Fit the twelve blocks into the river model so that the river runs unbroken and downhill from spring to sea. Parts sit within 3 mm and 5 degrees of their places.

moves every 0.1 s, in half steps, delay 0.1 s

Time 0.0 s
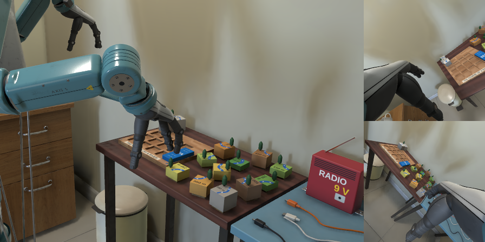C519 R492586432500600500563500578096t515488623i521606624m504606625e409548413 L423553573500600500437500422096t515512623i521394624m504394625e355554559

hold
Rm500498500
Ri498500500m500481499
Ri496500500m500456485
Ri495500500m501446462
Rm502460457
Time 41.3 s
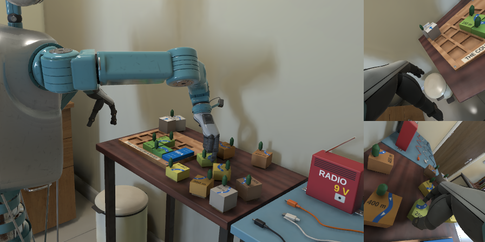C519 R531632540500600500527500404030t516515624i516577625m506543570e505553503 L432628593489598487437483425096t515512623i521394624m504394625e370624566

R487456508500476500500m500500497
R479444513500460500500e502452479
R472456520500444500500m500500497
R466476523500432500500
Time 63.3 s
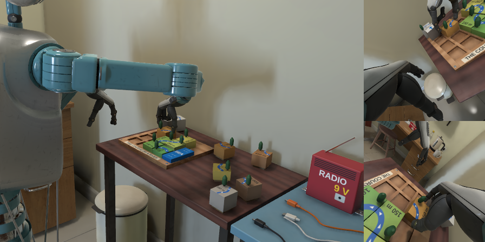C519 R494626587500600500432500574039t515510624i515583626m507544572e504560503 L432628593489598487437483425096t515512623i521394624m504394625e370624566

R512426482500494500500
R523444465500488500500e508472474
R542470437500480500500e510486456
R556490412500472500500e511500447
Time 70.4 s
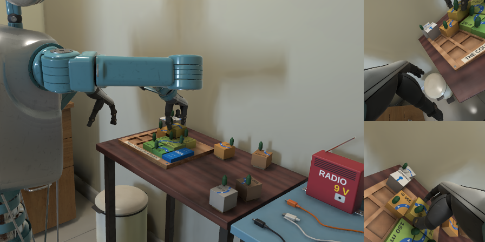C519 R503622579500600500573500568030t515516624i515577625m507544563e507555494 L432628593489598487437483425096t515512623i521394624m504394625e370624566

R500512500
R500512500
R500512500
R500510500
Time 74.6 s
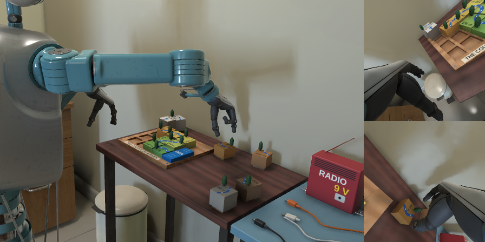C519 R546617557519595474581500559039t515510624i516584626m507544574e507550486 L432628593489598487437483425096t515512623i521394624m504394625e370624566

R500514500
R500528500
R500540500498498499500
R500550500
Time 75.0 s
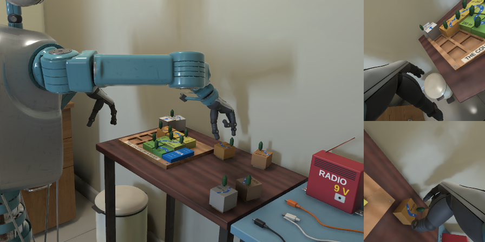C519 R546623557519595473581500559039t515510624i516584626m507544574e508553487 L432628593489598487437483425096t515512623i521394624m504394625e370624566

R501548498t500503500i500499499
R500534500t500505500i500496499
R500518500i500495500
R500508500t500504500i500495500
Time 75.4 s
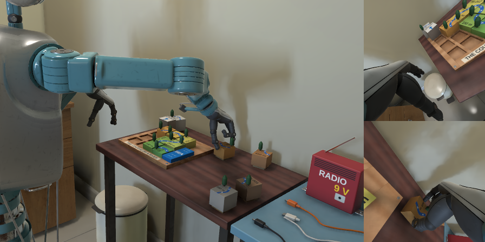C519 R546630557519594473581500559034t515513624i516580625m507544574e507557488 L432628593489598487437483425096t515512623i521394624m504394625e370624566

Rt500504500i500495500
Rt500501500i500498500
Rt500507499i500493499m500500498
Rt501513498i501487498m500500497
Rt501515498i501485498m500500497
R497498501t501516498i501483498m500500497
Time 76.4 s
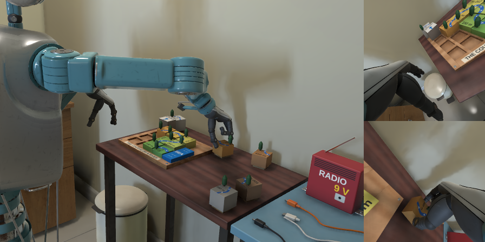C519 R542626558517594472585500552030t515515624i515577625m507544568e507554490 L433628593489598487437483425096t515512623i521394624m504394625e370624566

R420408530500554500500m500500497e487458566
R405406535499566502500e477460588
R396422537499572502500m500500497e467468603
R393444537499574502500e456466605
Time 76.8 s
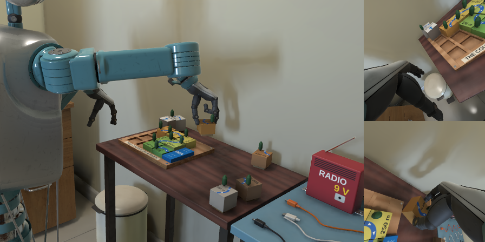C519 R523607565503595468599500510030t515515624i515577625m507544564e503546506 L432628593489599487437483425096t515512623i521394624m504394625e370624566

R392470539497574501500e443466611
R392486539497576501500t501517497m500501499e433470607
R395498535500574500500e430476598
R398502533500570500500e432486580
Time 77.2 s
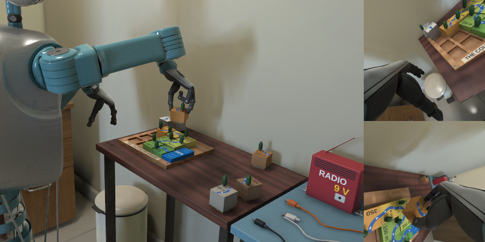C519 R500604573486595471590500457031t515515624i515577625m507545563e490540528 L432628593489598487437483425096t515512623i521394624m504394625e370624566

R412518528500562500500e445512564
R432538522500548500500e462532547
R458558513499530502500
R478564507499516502500
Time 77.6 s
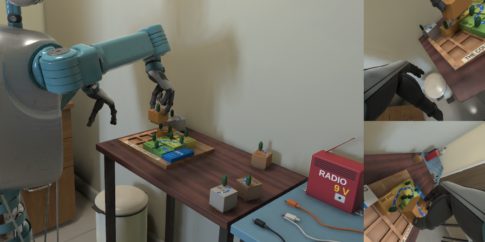C519 R485611578477595477570500428031t515515624i515577625m507545563e482545538 L432628593489598487437483425096t515512623i521394624m504394625e370624566

R493550503
R497530501
R500512500
hold
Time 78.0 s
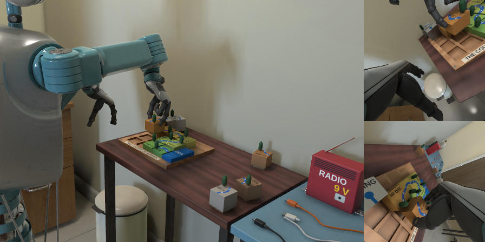C519 R484618579476594478568500426031t515515624i515577625m507545563e481550540 L432628593489598487437483425096t515512623i521394624m504394625e370624566

hold
R502504501502498501500
R503510502503496499500
R502518501
R500524500500498500500
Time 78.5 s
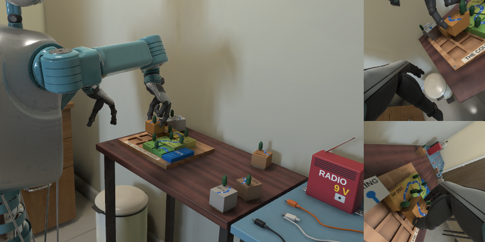C519 R484620579476595478569501428031t515515624i515577625m507545563e481551540 L432628593489598487437483425096t515512623i521394624m504394625e370624566

R500524500
R500520500
R503516499
R504514501
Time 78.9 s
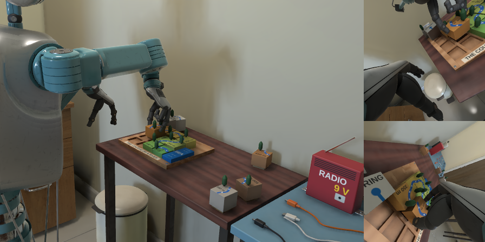C519 R484625579476595478569500428031t515515624i515577625m507545563e480554540 L432628593489598487437483425096t515512623i521394624m504394625e370624566

R504514501
R500514500
R500512500
R502510501
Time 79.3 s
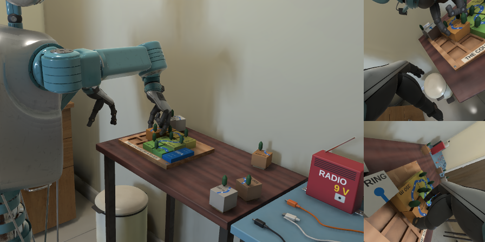C519 R485627579476595478569500428030t515515624i515577625m507545563e480556540 L432628593489599487437483425096t515512623i521394624m504394625e370624566

hold
hold
hold
hold
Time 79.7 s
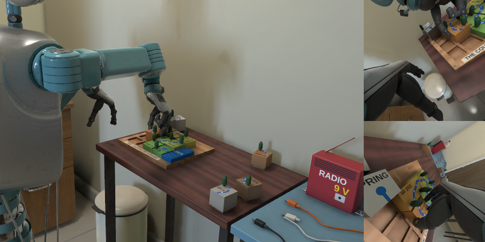C519 R485629579476595478569500428031t514515624i515577625m507545563e480557541 L432628593489598487437483425096t515512623i521394624m504394625e370624566

Rt501513498i502488498
R500498500t500504500i500496500
Rt500499500i500501500
Rt500499500
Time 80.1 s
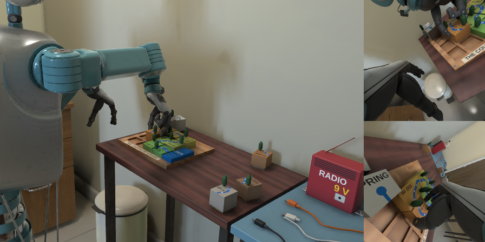C519 R485628579476595478569501428032t514515624i515578626m507545563e480556541 L432628593489598487437483425096t515512623i521394624m504394625e370624566

Rt500498500i500501500
Rt500498500i500502500
Rt500496500i500505500m500500502
Rm500499506
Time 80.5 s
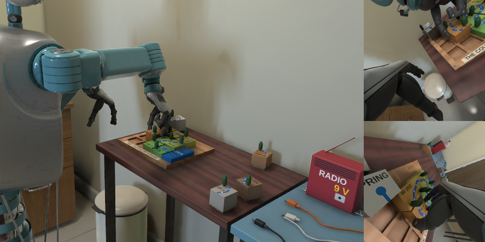C519 R485628579476595478569501428035t514512624i515580625m507545563e480556541 L432628593489598487437483425096t515512623i521394624m504394625e370624566

Rt501498500m500498507
R500498500t501500500m500499507
R500490500m500500505
R504476498500498500500m500501504
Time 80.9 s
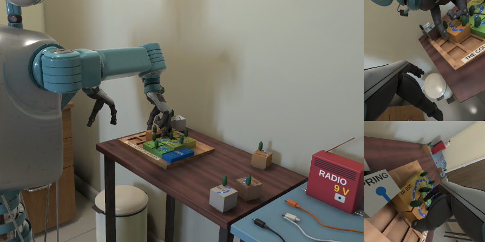C519 R485628579476595478569501428039t515510624i515584625m507543571e480556540 L432628593489598487437483425096t515512623i521394624m504394625e370624566

R519450493501490498500e514456486
R539428485502478497500
R565428474505462496500
R590446462508446496500
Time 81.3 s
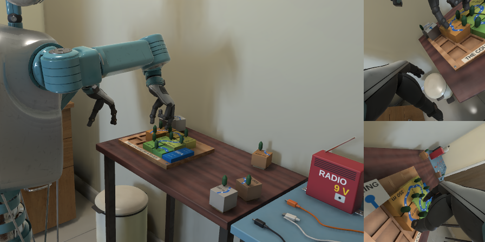C519 R491616577481595477577500436039t515510624i515584625m507544574e486545534 L432628593489598487437483425096t515512623i521394624m504394625e370624566

R609470455511438495500
R616490452512432493500e560458396
R617498451512430496500e557472382
R617500451513430499500e557500365
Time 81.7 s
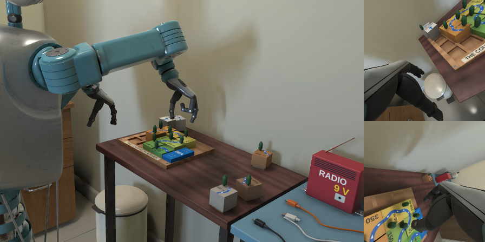C519 R514611567495598479598500478039t515510624i515584625m507544574e499536512 L432628593489598487437483425096t515512623i521394624m504394625e370624566

R619500447513432499500e549520355
R621500449514432500500e536538356
R621500449513432502500
R620502450511432505500
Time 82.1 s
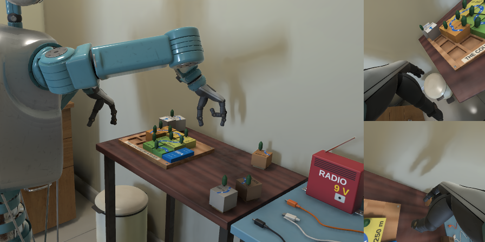C519 R540611557503599488596501528039t515510624i515584625m507544574e507542482 L432628592489598487437483425096t515512623i521394624m504394625e370624566

R607500456511440505500
R593498461511448505500
R587502467508454506500
R582510468507456504500
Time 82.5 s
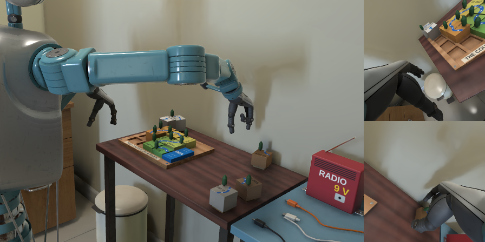C519 R561611548502600496576501565039t515510624i515584625m507544574e507548472 L432628593489599487437483425096t515512623i521394624m504394625e370624566

R574518472505460503500
R552524480504470501500
R528526490503482499500
R509516497
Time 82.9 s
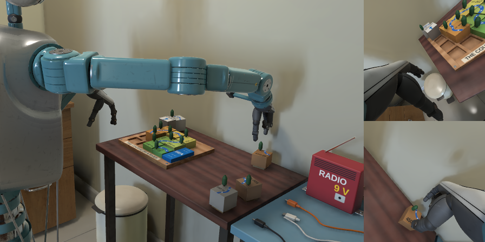C519 R574615543500600500558500582039t515510624i515584625m507544574e508555478 L432628593489598487437483425096t515512623i521394624m504394625e370624566

R503506499
hold
hold
R499506502
R500512500
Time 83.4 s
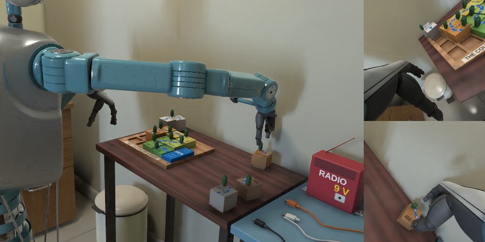C519 R575617543500600500556500583039t515510624i515584625m507544574e508556478 L432628593489598487437483425096t515512623i521394624m504394625e370624566

R498528499
R498542499499500502500
R500550500
R502548501t500503500i500497500
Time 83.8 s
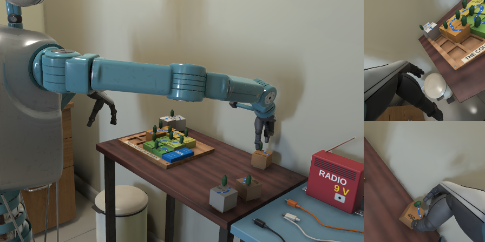C519 R575623543500600500556500583039t515510624i515584625m507544574e507560480 L432628593489598487437483425096t515512623i521394624m504394625e370624566

R500534500t500505500i500495500
R500518500i500495500
R500508500t500504500i500495500
Rt500504500i500499500
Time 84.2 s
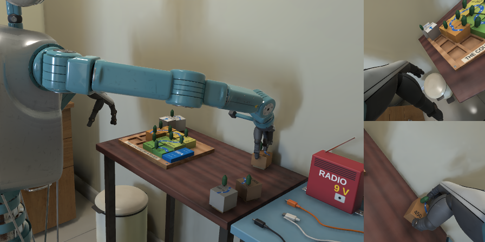C519 R575630543499600500556500583033t515514624i515579625m507544574e507563482 L432628593489598487437483425096t515512623i521394624m504394625e370624566

Ri500495500
Rt501510499i501489499m500500497
Rt501515498i502484497
Rm500500497
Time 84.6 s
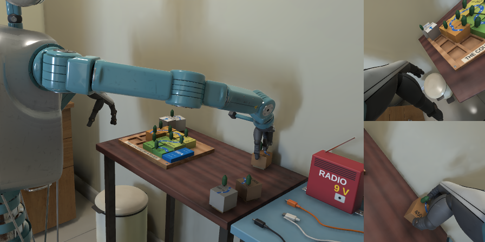C519 R575630543500600500556500583031t515515624i515577625m507544572e507563482 L432628593489598487437483425096t515512623i521394624m504394625e370624566

R498498499t501517497i502483497m500500497
R494492501500498500500m500500497
R486478503500494500500m500500497
R463452509500484500500
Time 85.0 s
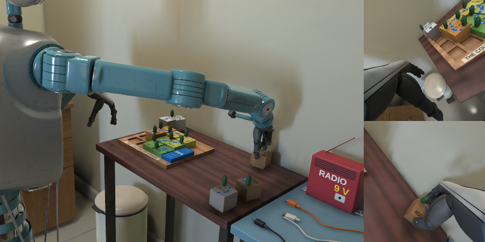C519 R573628543500600500555501584030t515516624i515577625m507544568e507561480 L432628593489598487437483425096t515512623i521394624m504394625e370624566

R437426515500476500500m500500497
R410410524500466500500
R390408528500458500500m500500497e492460447
R381426531500454500500e492470458
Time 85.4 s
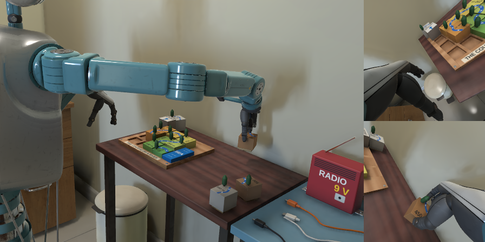C519 R556611548501600500534500594030t515516624i515577625m507544565e506553468 L432628593489598487437483425096t515512623i521394624m504394625e370624566

R376448530501454503500e493480471
R376474530501454503500m500501499e497494486
R378488532501454503500e499496497
R375500532499452502500e501498506
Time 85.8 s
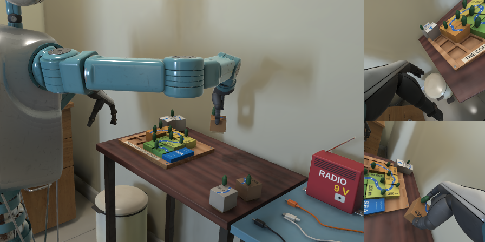C519 R530604554500600500501500600030t515516624i515577625m507545563e505550464 L432628593489598487437483425096t515512623i521394624m504394625e370624566

R377500533500452500500e503498514
R378500532502454501500e504498522
R376500530501454503500
R376500530499454502500
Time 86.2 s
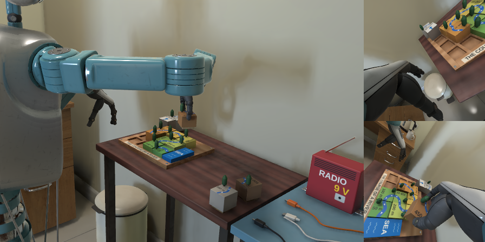C519 R504604561501600500468500595031t515516624i515577625m507545563e506550468 L432628592489598487437483425096t515512623i521394624m504394625e370624566

R379500530499454502500
R386500530501456503500e506496557
R397502528502460501500e503492557
R422514520500470500500
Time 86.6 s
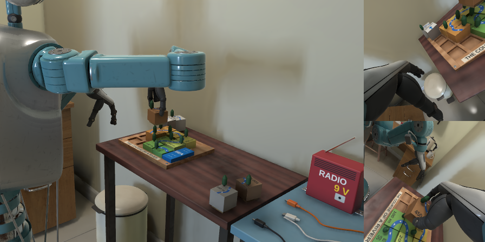C519 R480604567500600500439500579031t515516624i515577625m507545563e507549479 L432628593489598487437483425096t515512623i521394624m504394625e370624566

R446530512500480500500
R474550507
R491558503
R498548499
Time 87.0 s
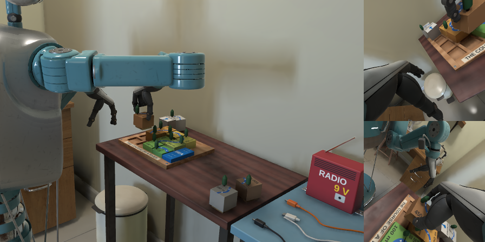C519 R473613569500600500432500574031t515516624i515577625m507545563e508553485 L432628593489598487437483425096t515512623i521394624m504394625e370623566

R500528500
R502512501
Rt502517497
hold
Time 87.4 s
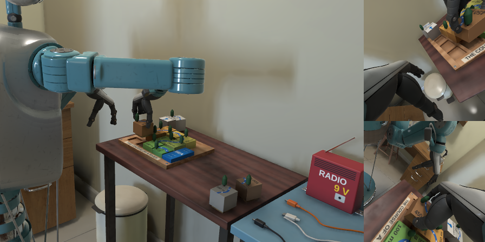C519 R473617569500600500433500574030t515516624i515577625m507545563e508555485 L432628593489598487437483425096t515512623i521394624m504394625e370623566

hold
R501504498
R502512497499500502500
R503520499
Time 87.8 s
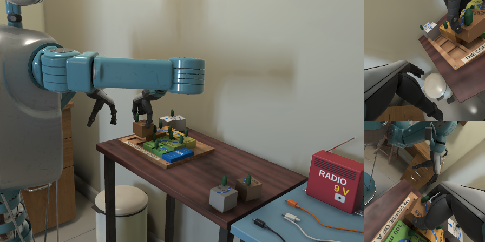C519 R473618569500600500433500574030t516516624i515577625m507545563e508555485 L432628593489598487437483425096t515512623i521394624m504394625e370623566

R502526501
R500526500
R498524499
R501518498
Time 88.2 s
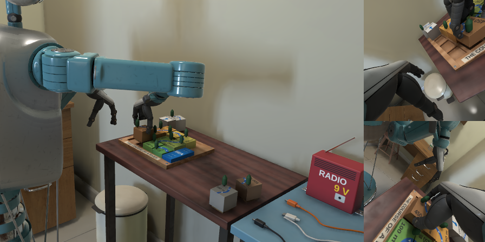C519 R473624569499600500433500574030t516516624i515577625m507545563e507558486 L432628593489598487437483425096t515512623i521394624m504394625e370623566

R504516501
R504514501
R500512500e501498503
R500510500
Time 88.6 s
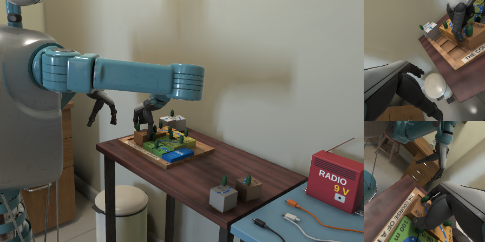C519 R474627569499600500433500574030t516516624i515577625m507545563e507559486 L432628593489598487437483425096t515512623i521394624m504394625e370624566

R500508500
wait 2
R500500500
hold
Rt501512498i501487498
Rt500504500i500496500
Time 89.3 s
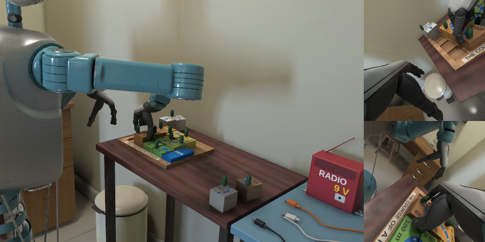C519 R474628569500600500433500574032t516514624i515578626m507545563e507559486 L432628593489598487437483425096t515512623i521394624m504394625e370624566

R500498500t500499500i500501500
Rt500499500i500501500
Rt500499500i500502500
Rt500498500i500502500
Rt500496500i500504500
Rm500500501
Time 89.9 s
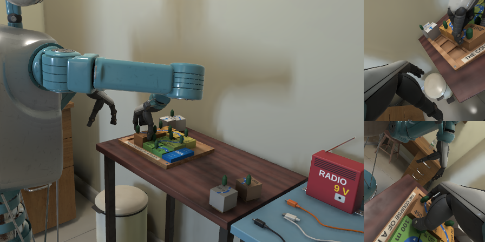C519 R474628569500600500433500574036t516512624i515581626m507545563e507559486 L432628593489598487437483425096t515512623i521394624m504394625e370624566

R500498500t500498500m500499505
R500490500m500498507
R500476500m500499507
R500448500t499500500m500500506
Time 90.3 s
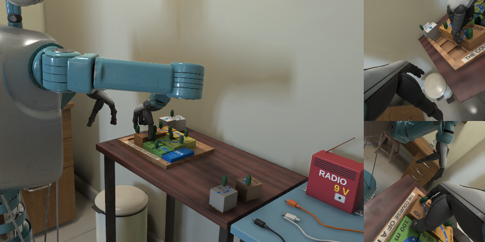C519 R474625569500600500433500574038t516510624i515583625m507543570e507558486 L432628593489598487437483425096t515512623i521394624m504394625e370624566

R502426497500502500500
R516428484500510500500
R533446469500520500500
R557472447500534500500e495484417
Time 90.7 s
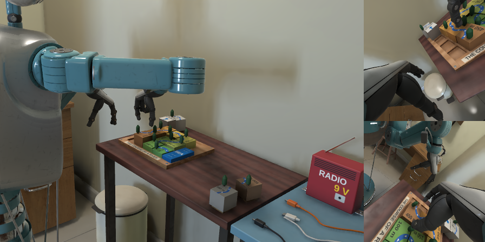C519 R477611565500600500438500579039t515510624i515583625m507544574e508553479 L432628593489598487437483425096t515512623i521394624m504394625e370624566

R578490427500548500500e486490395
R588498415500556500500
R593500411500560500500
R595502407499560502500m500500501
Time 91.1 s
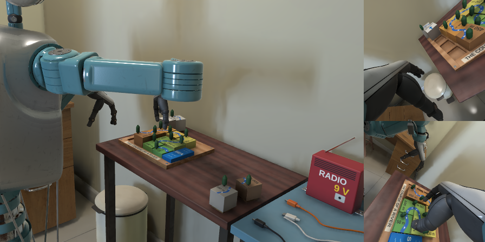C519 R495610548500600501473499596039t515510624i515583625m507544574e503553455 L432628593489598487437483425096t515512623i521394624m504394625e370624566

R595500407499560502500
R597500409498560499500
R597500409498560499500
R597502409498560499500
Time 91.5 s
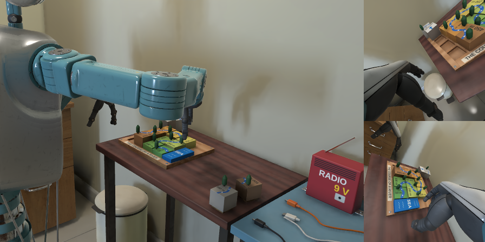C519 R515610529499600501517500599039t515510624i515583625m507544574e492556436 L432628593489598487437483425096t515512623i521394624m504394625e370624566

R595502407498560499500
R597500409498560499500
R596500410498560499500e473510472 Le500498500
R596500410500560500500e480512479
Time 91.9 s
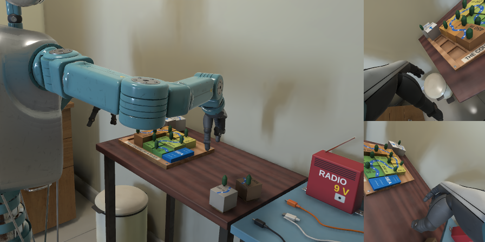C519 R536610509499600500558500582039t515510624i515583625m507544574e485557428 L432628593489598487437483425096t515512623i521394624m504394625e370624566

R592502412500558500500
R581512422498552499500
R565520438498542499500
R543526461499526497500
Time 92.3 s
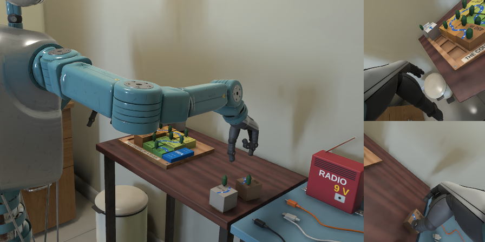C519 R553613492499600501584501554039t515510624i515583625m507544574e483558426 L432628593489598487437483425096t515512623i521394624m504394625e370624566

R522526481499514497500
R509516494
hold
hold
